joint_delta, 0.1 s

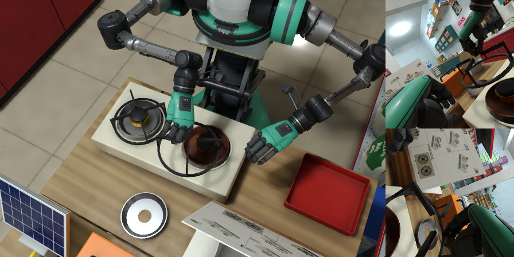R joints 103 21 -76 97 -134 84 -144, 599 18 241, 35 -26 -90, 84 51 18, 0, tips 17 41 123, 20 56 126, 4 55 124, -12 49 120, -28 52 109. L joints 25 75 -6 118 96 -34 -11, 547 234 201, 40 -38 -83, -69 47 -55, 15, tips 15 -32 125, 21 -62 125, 4 -62 125, -12 -63 122, -27 -64 109. Torso joints 188. Base. Camera 1040 279 1150, -46 -22 -86, -38 93 -3

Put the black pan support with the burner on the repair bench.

R502501496415493476488501t503537477i499472485m501490495r500499499 L499501501500501500500501t500500500i500500500m500501499r500500500l500500500 B500500500
